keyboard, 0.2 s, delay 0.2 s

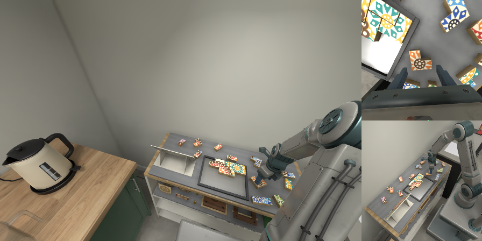R 437 678 349, 0 100 0, 95 0 31, 71. Base. Camera 1555, 0 62 78, 100 0 0

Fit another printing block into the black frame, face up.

> f14 s1
